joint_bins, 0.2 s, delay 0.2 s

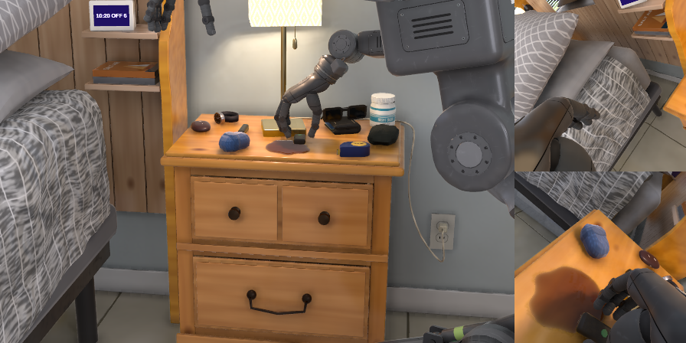R joints 31 52 -24 79 72 -48 -29, 542 -403 27, 0 0 -100, 89 45 0, 38, tips 15 20 124, 21 73 125, 4 74 125, -12 74 122, -27 76 109. L joints 108 8 -91 84 -121 82 -102, 599 -58 307, 0 0 -100, -100 0 0, 96, tips 15 12 123, 21 -106 124, 4 -106 125, -13 -107 122, -28 -104 102. Torso joints 146. Camera -396 1256 549, 51 -80 -31, -84 -53 0

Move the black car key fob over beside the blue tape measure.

128 128 128 128 128 128 128 102 128 128 128 128 128 128 128 128 128 128 128 128 128 128 128 128 128 128 128 128 128 128 255 128 128 128 128 128 128 128 128 128 128 128 128 128 128 128 128
